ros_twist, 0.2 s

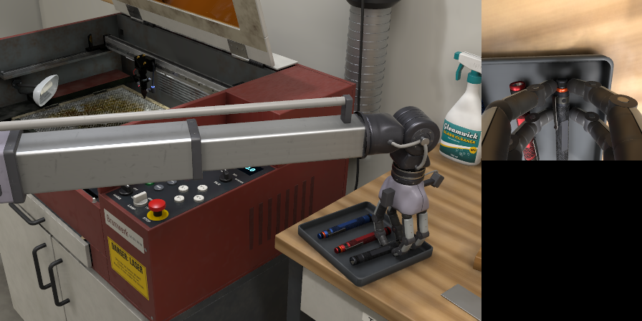R 275 -984 21, 0 0 -100, -84 -54 0, 10, tips 19 -12 146, 18 14 147, -18 16 147, -18 -16 148. Camera -714 -724 746, 87 4 -48, 5 -100 0

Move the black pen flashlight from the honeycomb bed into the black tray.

twist: {linear: {x: 0.000, y: 0.000, z: 0.000}, angular: {x: 0.00, y: 0.00, z: 0.00}}
gripper: {position: 0.012}
thumb: {thumb_x: 0.000, thumb_y: -0.008, thumb_z: 0.002}
index: {index_x: 0.000, index_y: 0.008, index_z: 0.002}
middle: {middle_x: 0.000, middle_y: 0.009, middle_z: 0.002}
ring: {ring_x: 0.000, ring_y: -0.008, ring_z: 0.003}
